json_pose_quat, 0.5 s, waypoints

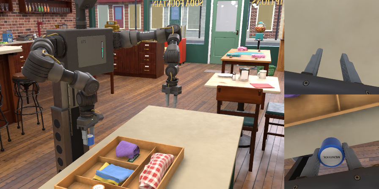R 391 -283 91, 0 0 -100, 26 -97 0, 46. L 505 270 152, 0 0 -100, 100 0 0, 40. Base. Camera 1357 -1106 657, -59 76 -26, 79 61 0
{"right": {"position": [0.391, -0.283, 0.091], "rotation": [0.000, 0.991, 0.132, 0.001], "gripper": 0.046}, "left": {"position": [0.505, 0.270, 0.152], "rotation": [0.001, -0.707, -0.707, 0.002], "gripper": 0.040}, "base": [0.000, 0.000, 0.000]}

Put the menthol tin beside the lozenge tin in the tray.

{"right": {"position": [0.514, -0.429, 0.116], "rotation": [0.000, 0.991, 0.132, 0.000], "gripper": 0.041}, "left": {"position": [0.505, 0.269, 0.152]}}
